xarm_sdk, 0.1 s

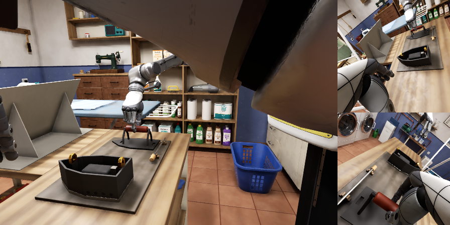R 571 -304 80, -1 0 -100, 41 91 0, 9, tips 16 33 134, 16 69 135, 7 47 69, -11 45 62. L 750 215 207, 0 0 -100, -26 97 0, 104, tips 9 10 133, 25 -112 135, 6 -113 135, -11 -113 131. Camera 576 453 327, -18 -95 -24, -98 19 -2
right.set_servo_cartesian([571.3, -304.1, 80.0, -179.8, -0.4, 156.0])
right.set_gripper_position(74)
right.move_thumb(15.7, 32.9, 133.8)
right.move_index(16.4, 68.8, 134.7)
right.move_middle(6.9, 47.4, 69.0)
right.move_ring(-10.7, 45.0, 61.5)
left.set_servo_cartesian([749.8, 214.8, 207.3, 180.0, 0.0, -165.0])
left.set_gripper_position(850)
left.move_thumb(8.8, 9.9, 133.1)
left.move_index(24.9, -112.4, 134.9)
left.move_middle(6.5, -112.6, 135.3)
left.move_ring(-11.3, -113.2, 131.3)

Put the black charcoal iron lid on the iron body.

right.set_servo_cartesian([571.0, -303.3, 105.2, -179.9, -0.3, 156.0])
right.set_gripper_position(0)
right.move_thumb(17.6, 60.6, 123.8)
right.move_index(21.1, 43.0, 124.6)
right.move_middle(6.8, 48.0, 68.0)
right.move_ring(-10.7, 46.5, 60.3)
left.set_servo_cartesian([749.7, 214.9, 207.4, 180.1, 0.0, -165.0])
